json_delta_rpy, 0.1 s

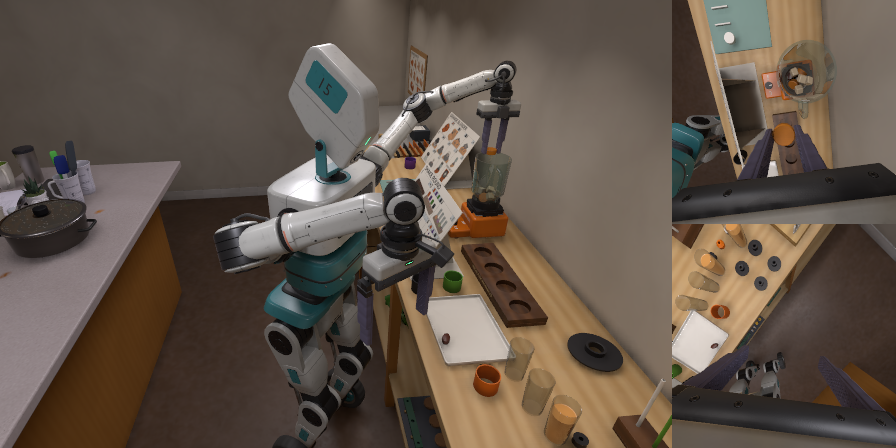R 430 -359 361, 0 0 -100, -42 -91 0, 128. L 383 539 396, 0 -2 -100, 81 58 -1, 38. Base. Camera 651 -913 932, -46 73 -51, 85 52 -2

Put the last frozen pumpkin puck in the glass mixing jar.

{"left": {"position": {"x": 0.1, "y": 21.9, "z": -8.9}, "grip": 0.28}}
